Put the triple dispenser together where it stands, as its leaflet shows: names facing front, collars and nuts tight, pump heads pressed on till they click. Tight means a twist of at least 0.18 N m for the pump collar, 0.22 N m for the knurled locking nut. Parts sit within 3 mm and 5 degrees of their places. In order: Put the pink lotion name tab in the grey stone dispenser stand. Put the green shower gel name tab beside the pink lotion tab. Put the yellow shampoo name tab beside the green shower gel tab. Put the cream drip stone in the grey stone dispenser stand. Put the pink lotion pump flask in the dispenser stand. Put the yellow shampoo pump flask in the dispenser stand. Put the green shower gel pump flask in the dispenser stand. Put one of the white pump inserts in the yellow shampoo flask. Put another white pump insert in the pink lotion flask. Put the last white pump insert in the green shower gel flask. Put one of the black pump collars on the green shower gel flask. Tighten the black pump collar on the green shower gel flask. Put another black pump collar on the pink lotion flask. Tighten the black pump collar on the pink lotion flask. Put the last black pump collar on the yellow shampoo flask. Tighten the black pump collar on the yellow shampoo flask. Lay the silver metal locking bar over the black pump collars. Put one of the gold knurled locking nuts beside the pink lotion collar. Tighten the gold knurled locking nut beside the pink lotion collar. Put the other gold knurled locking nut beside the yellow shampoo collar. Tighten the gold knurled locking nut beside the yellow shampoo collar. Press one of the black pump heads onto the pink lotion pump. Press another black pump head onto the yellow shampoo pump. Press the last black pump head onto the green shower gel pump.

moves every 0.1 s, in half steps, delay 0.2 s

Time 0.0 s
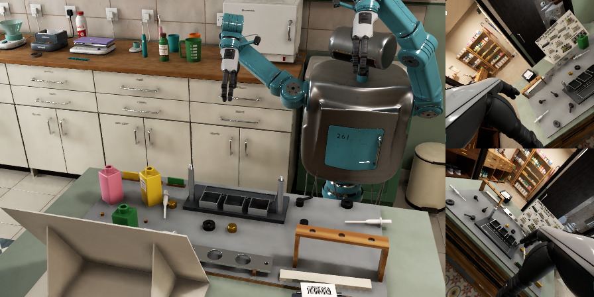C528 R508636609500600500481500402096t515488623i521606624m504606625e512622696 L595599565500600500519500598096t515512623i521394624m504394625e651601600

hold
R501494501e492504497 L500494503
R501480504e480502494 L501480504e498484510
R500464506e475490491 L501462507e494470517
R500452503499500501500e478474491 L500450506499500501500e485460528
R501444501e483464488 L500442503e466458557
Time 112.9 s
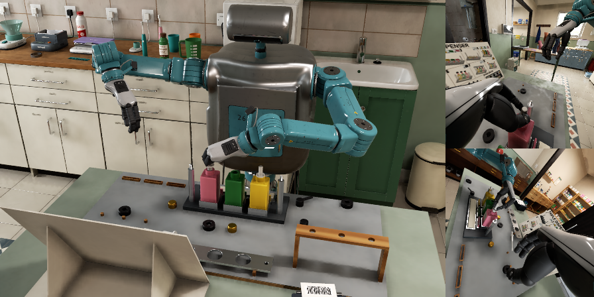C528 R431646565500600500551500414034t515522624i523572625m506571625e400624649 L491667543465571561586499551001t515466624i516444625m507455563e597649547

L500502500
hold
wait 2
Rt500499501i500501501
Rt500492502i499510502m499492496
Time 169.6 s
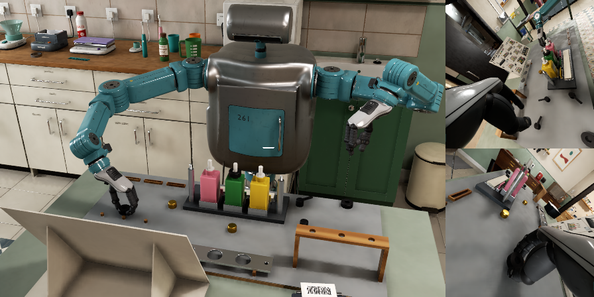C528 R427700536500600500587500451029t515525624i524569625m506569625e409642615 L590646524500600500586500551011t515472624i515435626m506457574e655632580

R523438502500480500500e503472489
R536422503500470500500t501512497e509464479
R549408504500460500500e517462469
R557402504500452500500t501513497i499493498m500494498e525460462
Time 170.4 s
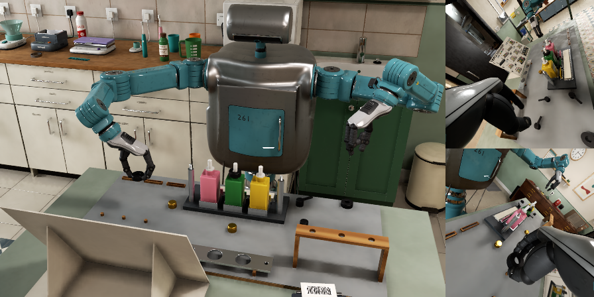C528 R443667538500600499600500494029t515526624i524569625m507569625e416628604 L590646524500600500586500551011t515472624i515435626m506457574e655632580

R598460510500450500500e548474453
R610482511502450500500e551484458
R615498512502450500500e558494452
R615508512500450500500e562498453
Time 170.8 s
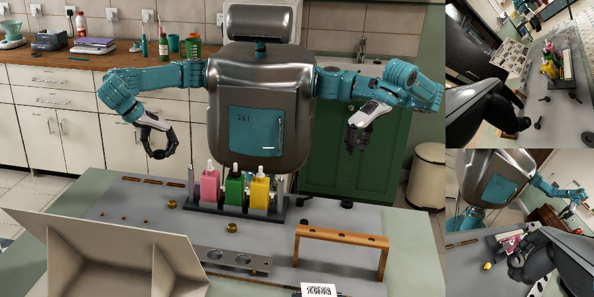C528 R462655540500600500595500532029t515526624i524569625m507569625e427623594 L590646524500600500586500551011t515472624i515435626m506457574e655632580

R604516512500454500500
R585520511500462500500
R559518505500474498500
R534514504500484498500
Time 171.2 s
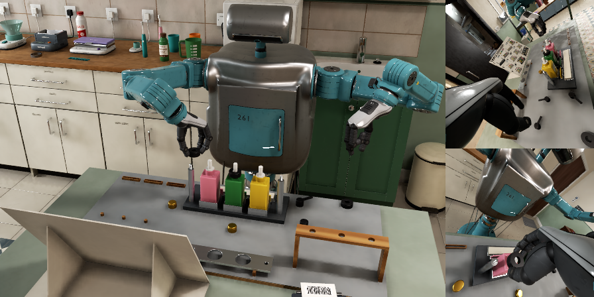C528 R485657543500600500577500564028t515526624i524569625m507569625e440623585 L591646524500600500586500551011t515472624i515435626m506457574e655631581

R515508502
hold
hold
hold
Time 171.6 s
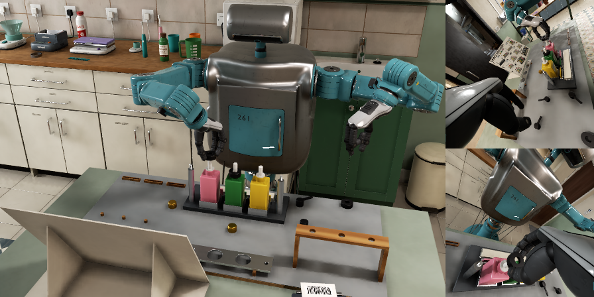C528 R492660544500600500570500571028t515526624i524569625m507569625e443625583 L590646524500600500586500551011t515472624i515435626m506457574e655631581

hold
R500508500
R500516500t502514497
R499520502499498502500
R499522502
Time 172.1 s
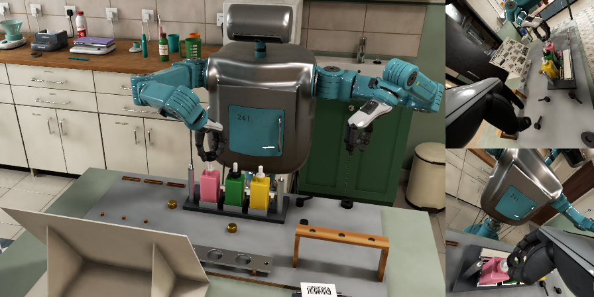C528 R492661544500600500570500571028t515526624i524569625m507569625e443626583 L590646524500600500586500551011t515472624i515435626m506457574e655631581

R500520500499500502500
R500514500
hold
hold
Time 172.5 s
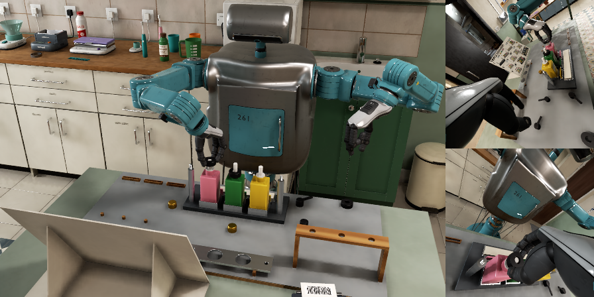C528 R491665544499600499570502571029t515526624i524569625m507569625e442627584 L590646524500600500586500551011t515472624i515435626m506457574e655631581

R500500500
hold
R500502500
R500510500
R500518500
R500522500
R500520500500504500500e493504504
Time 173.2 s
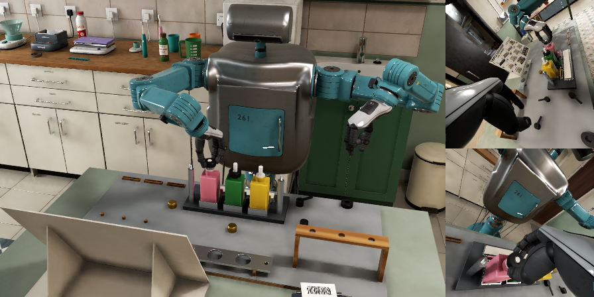C528 R491667544499600499570502571029t515526624i524569625m507569625e441629584 L590646524500600500586500551011t515472624i515435626m506457574e655631581

R500512500500528500500e473500515
R500504500500558500500e450500529
R498504500500586500500
R498504500500606500500e418492560
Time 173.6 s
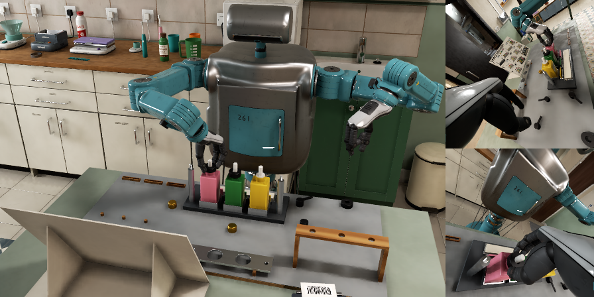C528 R492670544498600499579502561029t515525624i524568625m507569625e436629587 L591646524500600500586500551011t515472624i515435626m506457574e655631581

R498502500500614500500
R499502502500614500500
R500502502500606498500e458454554
R500502502500596498500
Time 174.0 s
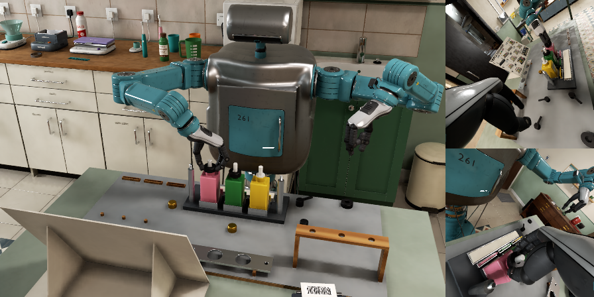C528 R491670544497600500599503488028t515525624i524568625m507569624e421626599 L590646524500600500586500551011t515472624i515435626m506457574e655632580

R500502502500588500500
R500502502500586500500
R500502502500586500500e521444501
R500502502500590500500t503514496
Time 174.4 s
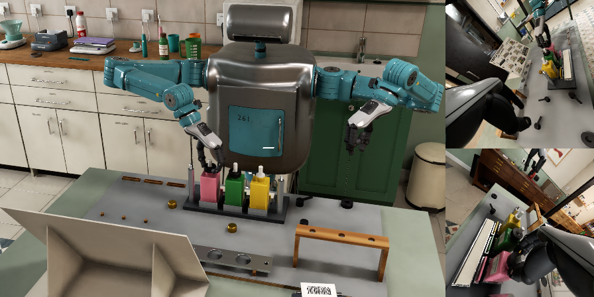C528 R492670544498600502568503427028t515525624i524568625m507569624e418615605 L590646524500600500586500551011t515472624i515435626m506457574e655632580

R500502502500596502500e548456471
R500504500500604502500
R502502500500610502500e582462448
R502502500500614502500
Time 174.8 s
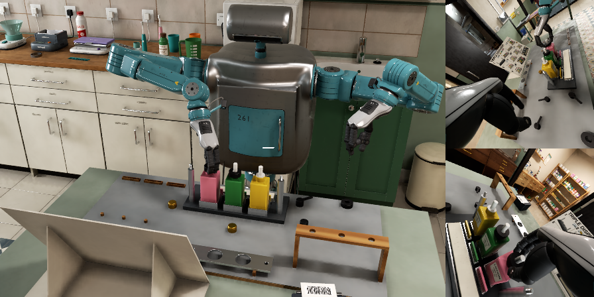C528 R492670545500600503507503400028t515525624i524568625m507569624e427605600 L590646524500600500586500551011t515472624i515435626m506457574e655632580

R502502500500616502500e598476448
R500502500500618502500
R500500500501618504500
R502500500500616502500
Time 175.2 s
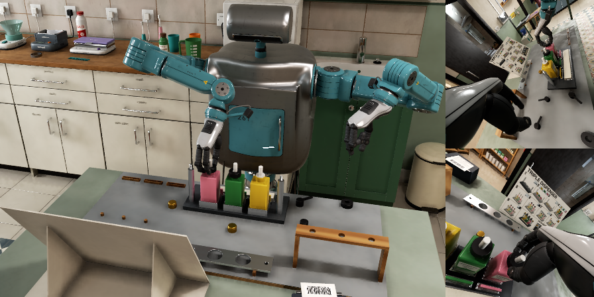C528 R492670544502600502430503428029t515525624i524568625m507569624e446601590 L590646524500600500586500551011t515472624i515435626m506457574e655631581

R502502500500614502500e576510472
R500500500502614501500e572498484
R500500500500616502500e560508485
R500500500500606502500e556498494
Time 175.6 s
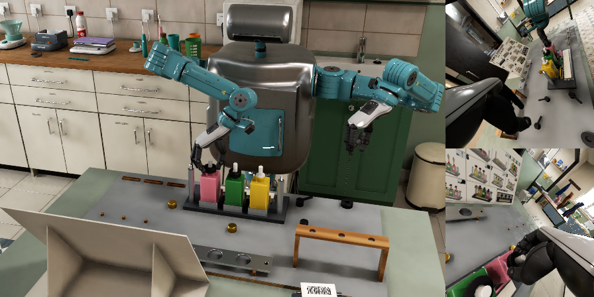C528 R492671544502600501400502506029t516525624i524568625m507569624e462603584 L590646524500600500586500551011t515472624i515435626m506457574e655632580

R500500500500586502500e573470510
R501498498500560500500e570466515
R501498498498530499500
hold
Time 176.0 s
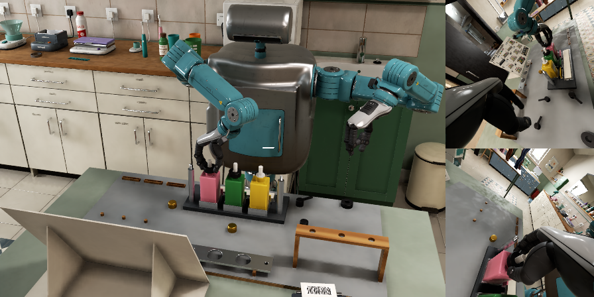C528 R492671544501600500429501571029t516525624i524568625m507569624e477599584 L590646524500600500586500551011t515472624i515435626m506457574e655632580

hold
hold
hold
hold
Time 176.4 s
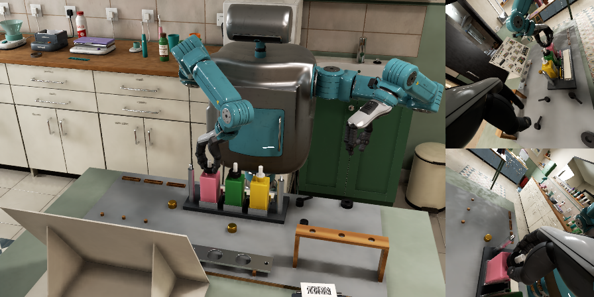C528 R492671544501600499435502576029t516525624i524568625m507569624e477599584 L590646524500600500586500551011t515472624i515435626m506457574e655631581

Rt502512497i499493498m499495499
R500500500500502500500t501504499i500498499m500498499e508498500
Rt500499500i500501500m500501500
R500498500500496500500t500499500i500501500
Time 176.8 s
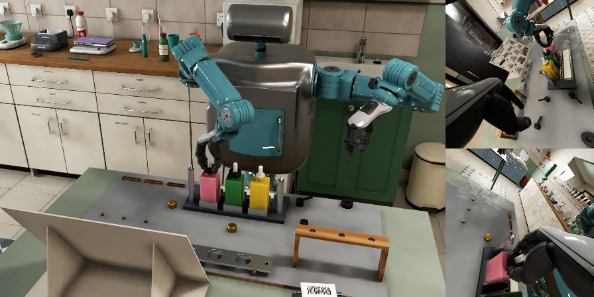C528 R492671544502600499435502576029t516525624i524569625m506569625e478599584 L590646524500600500586500551011t515472624i515435626m506457574e655631581

R500500500500472500500t500499500i500502500m500502500e485496504
R500500500500444500500t500498500i500502500m500502500e466498503
R500502502502416500500t500496500i500504500m500505500e444504500
R500500500500396498500t500496500e433500505
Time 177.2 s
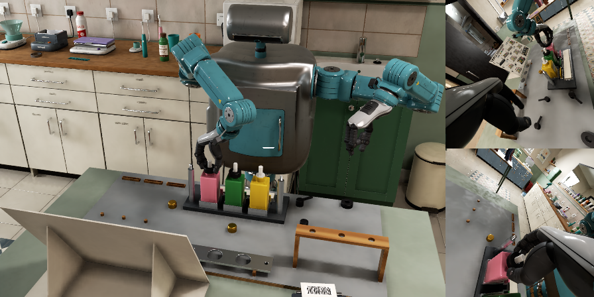C528 R492671544502600500421501561034t516523624i524571625m506571625e475598585 L590646524500600500586500551011t515472624i515435626m506457574e655632580

R500500500500388498500t500498500i500503500m500502500
R500500500498386500500t500499500
R500498500498386500500t500499500
R500500500500386498500i499501500m500500501 L500500500
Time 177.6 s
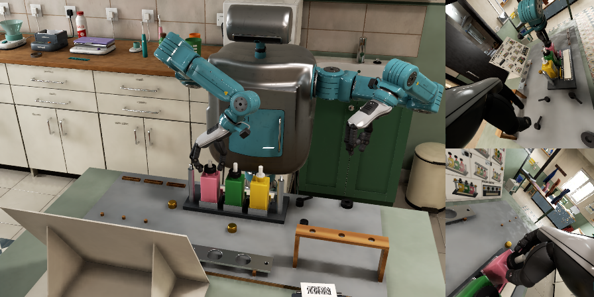C528 R492671544502600501401502484041t515519624i524575625m507575625e462595588 L590646524500600500586500551011t515472624i515435626m506457574e655632580

R500502500501386498500
R500500502500386500500m500501500e407506540
R499500502500388500500
R499500502500388498500e405526549
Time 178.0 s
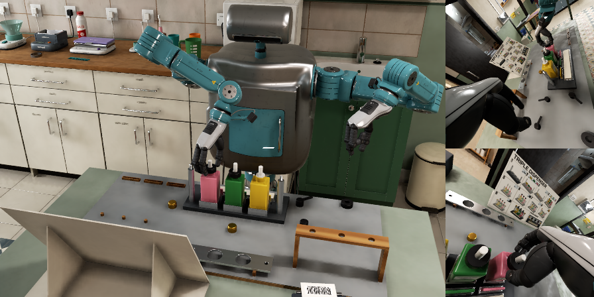C528 R492671544500600502447502415042t515519624i524576625m507575625e444594595 L590646524500600500586500551011t515472624i515435626m506457574e655632580

R498502500501394498500
R498502499500402498500
R497502497500410498500e449536527
R498500499501418498500
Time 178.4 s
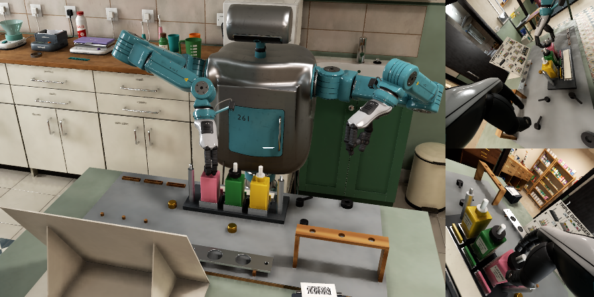C528 R492670545498600502524502403042t515519624i523576625m507576625e426601604 L590646524500600500586500551011t515472624i515435626m506457574e655632580

R498500499501422498500
R499502496500418498500e470584487
R499502496500414500500e481610474
R498504499500410500500e503606462
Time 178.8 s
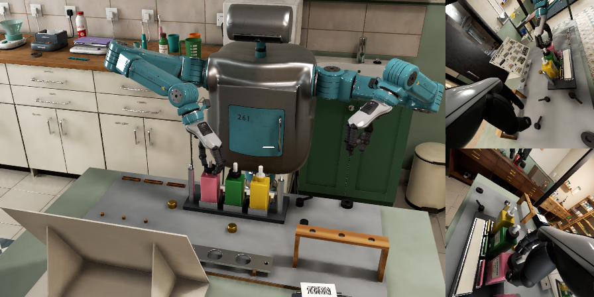C528 R492670544498600501575502434042t515519624i523576625m507576625e419612605 L591646524500600500586500551011t515472624i515435626m506457574e655632580

R498502500500400500500
R500502500500390500500
R501500498500386500500
R502500500500388500500
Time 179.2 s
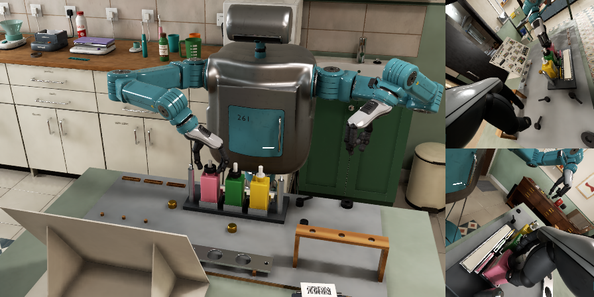C528 R491671544498600500600502502042t515519624i523576625m507576625e424629596 L590646524500600500586500551011t515472624i515435626m506457574e655632580

R502500500498404500500e574490450
R500500500498428500500
R500498500499462502500
hold
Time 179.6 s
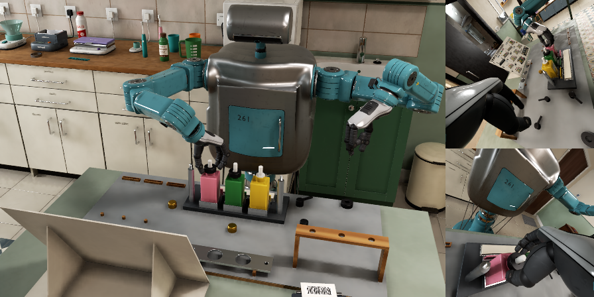C528 R492671544500600499575501566042t515519624i523576625m507576625e439630585 L591646524500600500586500551011t515472624i515435626m506457574e655632580

R500500498500498502500
hold
R500500500
Rt500502500i500497500m500497500
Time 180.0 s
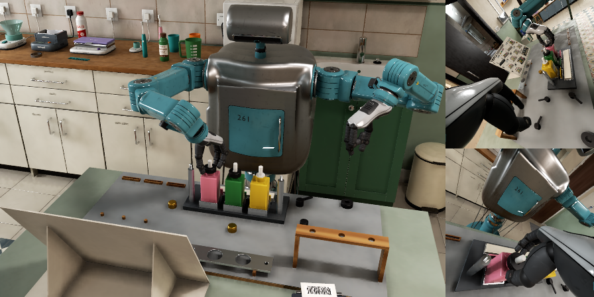C528 R492671544500600499571501570042t515519624i523576625m507576625e441630584 L590646524500600500586500551011t515472624i515435626m506457574e655632580

R500500500498502500500t500508500i500492500m500492500
Rt500501500i500499500m500499500
R500500500500502500500t500507499i500497499m500498499
R500500500500508500500t500498500i500496500m500496500
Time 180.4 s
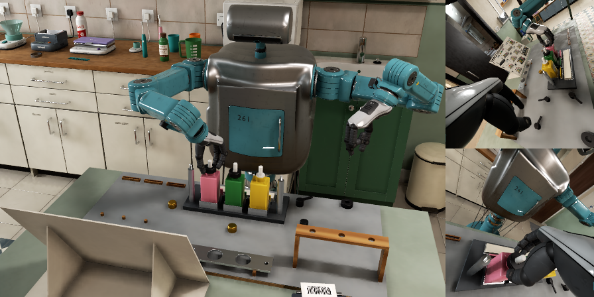C528 R492671544499600498572502569033t515523624i523571625m507571625e440630584 L590646524500600500586500551011t515472624i515435626m506457574e655632580

R500500500500532500500i500496500m500496500
R498500500500560502500i500502501m500496501e450496531
R498500500500586502500t500507500i500501500m500500499
R500500500500606500500t501515498i500496499m500497499e423486561
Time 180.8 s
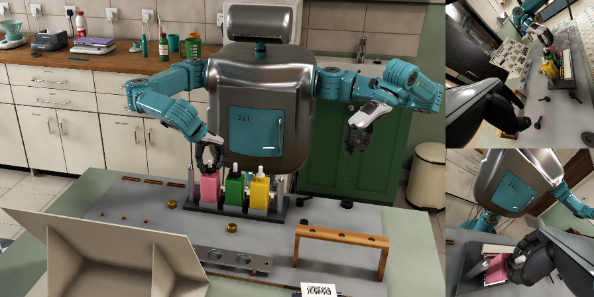C528 R492671544498600499586502551033t515521624i524569625m507569625e435630587 L591646524500600500586500551011t515472624i515435626m506457574e655632580

R500502500500614498500t502519496i499491498m499493497
R499500502500612498500t502515496m499491497e442466562
R500500502500602498500t503516496i499489498m499489497e463448551
R502500501500594498500
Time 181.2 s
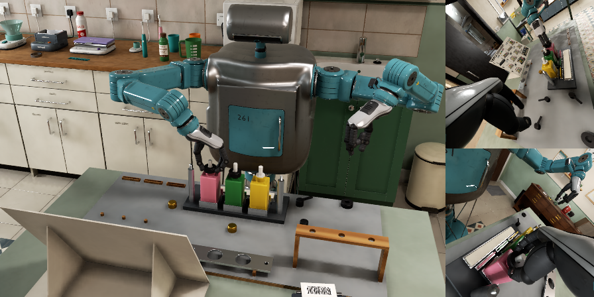C528 R491671544497600501596503473028t514526624i524570625m506569625e420625600 L590646524500600500586500551011t515472624i515435626m506457574e655632580

R500500502500588500500
R500500500500586500500m500491497
R500500500500586500500e522446498
R500500500500592500500
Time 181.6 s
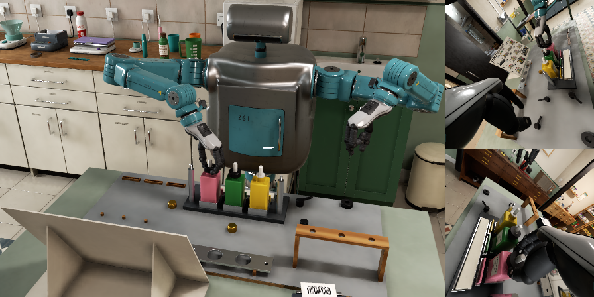C528 R492671544498600502559503419028t515525624i524568626m506568625e419614605 L590646524500600500586500551011t515472624i515435626m506457574e655632580

R502500500500598502500
R502500500500606502500e571458455
R500500500500612502500
R500500500500614502500
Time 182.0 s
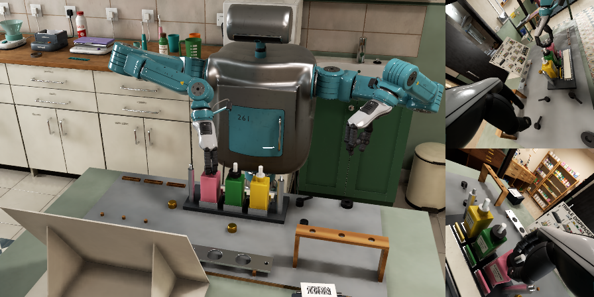C528 R492671544500600503491503400028t515525624i525568626m506568625e429604599 L590646524500600500586500551011t515472624i515435626m506457574e655632580

R500500500500616502500e598484448
R500500500501616504500
R502500500501616504500
R502500500502616501500e579516463
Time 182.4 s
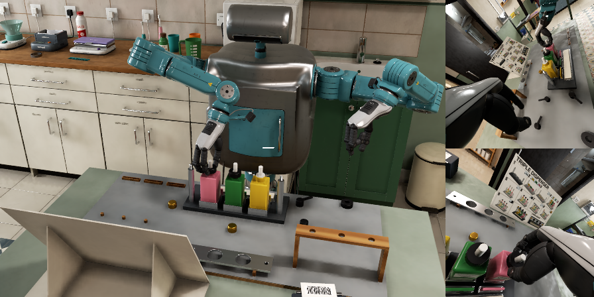C528 R492671544502600501419503441028t515525624i525568626m506568625e448601589 L590646524500600500586500551011t515472624i515435626m506457574e655632580

R500500500502614501500e575504477
R500500502500614502500e568504483
R500500502500614502500e556512484
R500500500500602502500e564488498
